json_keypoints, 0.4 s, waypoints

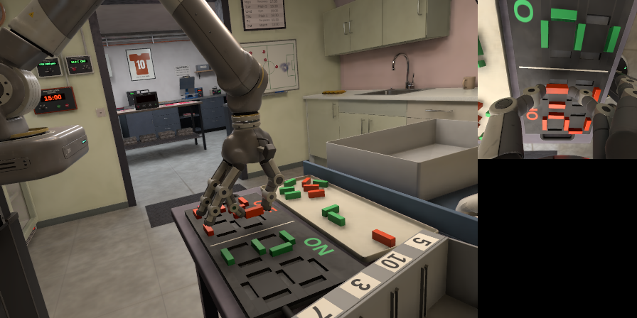R 541 -133 65, -3 -1 -100, -99 -17 3, 40, tips 0 -33 176, 30 110 168, 0 30 178, -30 110 168. Camera 398 -765 337, 19 95 -24, 97 -22 -11
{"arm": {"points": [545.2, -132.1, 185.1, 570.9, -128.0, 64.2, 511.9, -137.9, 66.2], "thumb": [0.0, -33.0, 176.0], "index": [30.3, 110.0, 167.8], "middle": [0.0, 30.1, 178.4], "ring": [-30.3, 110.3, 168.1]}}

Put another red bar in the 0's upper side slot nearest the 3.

{"arm": {"points": [541.5, -132.8, 175.4, 559.0, -130.3, 54.6, 515.0, -137.6, 56.3], "thumb": [0.0, -28.5, 175.2], "index": [30.3, 110.2, 167.8], "middle": [0.0, 23.9, 176.9], "ring": [-30.3, 111.0, 167.5]}}
